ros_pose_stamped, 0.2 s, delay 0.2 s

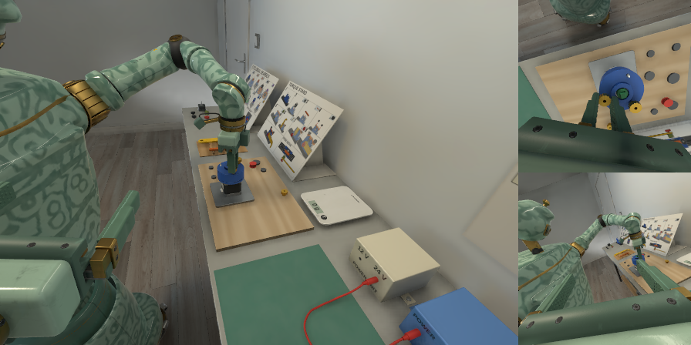R 394 -152 1156, -20 98 -8, 97 19 -13, 110. L 490 254 957, 0 1 -100, 8 100 1, 20. Camera 599 -321 1322, -5 83 -55, 100 9 5
right_pose: {position: {x: 0.3940, y: -0.1521, z: 1.1563}, orientation: {x: -0.500, y: -0.537, z: -0.397, w: 0.552}}
right_gripper: {position: 0.1100}
left_pose: {position: {x: 0.4898, y: 0.2535, z: 0.9571}, orientation: {x: 0.038, y: 0.999, z: 0.003, w: 0.002}}
left_gripper: {position: 0.0204}

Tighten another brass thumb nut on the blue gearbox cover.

right_pose: {position: {x: 0.3940, y: -0.1527, z: 1.1560}, orientation: {x: -0.500, y: -0.537, z: -0.397, w: 0.552}}
left_pose: {position: {x: 0.4899, y: 0.2526, z: 0.9577}, orientation: {x: 0.073, y: 0.997, z: 0.003, w: 0.002}}
left_gripper: {position: 0.0095}
